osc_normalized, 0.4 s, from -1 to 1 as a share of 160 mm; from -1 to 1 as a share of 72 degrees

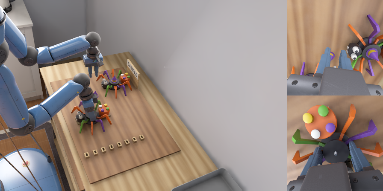R 448 -65 49, 20 -4 -98, -22 -98 -1, 64. L 534 155 112, 0 0 -100, 100 -9 0, 23. Camera 117 -1018 1119, 40 62 -67, 88 -45 12

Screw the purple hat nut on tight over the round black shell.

[0.036, -0.091, 0.276, -0.001, 0.015, 0.000, -0.35, 0.000, 0.000, 0.000, 0.000, 0.000, 0.000, 0.52]
